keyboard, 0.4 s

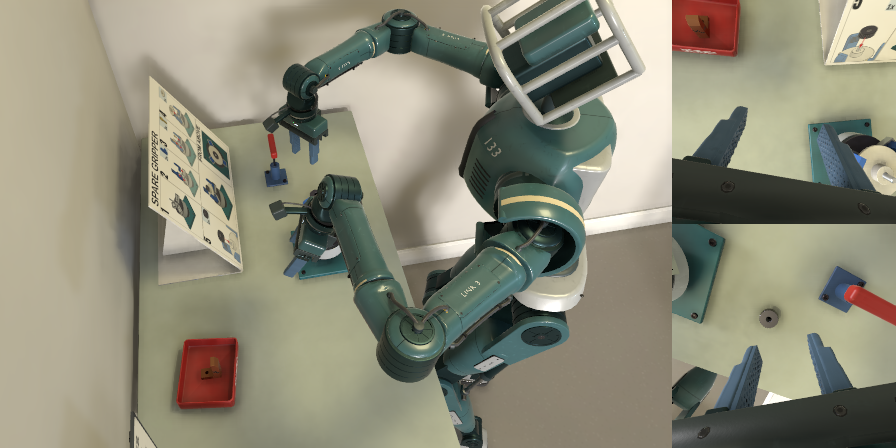R -80 1002 1046, -1 100 1, -76 -1 65, 46. L -89 951 709, -44 90 5, 10 -1 100, 70. Base. Camera 2006, 0 77 64, 100 1 0

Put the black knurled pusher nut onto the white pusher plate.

R> d10 f38 s7 q43 L> a21 s59 q3 j1
